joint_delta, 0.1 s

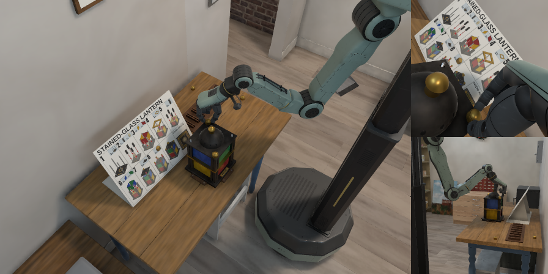R joints -41 12 116 -7 -91 10, 492 350 222, 0 0 -100, 87 48 0, 9, tips 18 36 149, 21 75 151, 9 53 84, -13 50 75. Torso joints 748. Base. Camera -16 1113 1285, 34 -51 -79, -82 -57 1

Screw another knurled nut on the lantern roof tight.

R499500500500499501506t501495499i501504499m500500500r500500500
